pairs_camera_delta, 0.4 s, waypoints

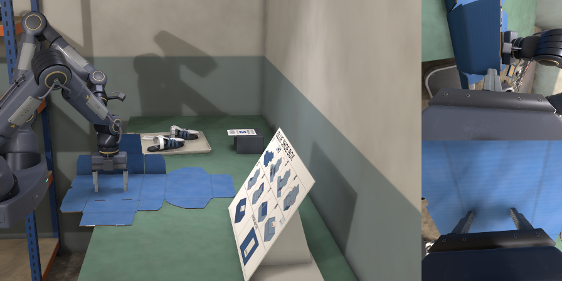R -335 158 1786, 0 95 31, 100 -2 6, 85. L -389 -22 1869, 15 88 -45, -8 -44 -89, 0. Base. Camera 1517, 0 -95 -31

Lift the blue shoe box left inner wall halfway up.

R: position x=-1 y=+7 z=+1 rotation rx=+0.0 ry=-0.1 rz=+0.2 grip=+1 | L: position x=+1 y=-17 z=-35 rotation rx=-0.2 ry=+0.1 rz=-0.1 | base forward=+0 left=+0 turn_left=+0.0
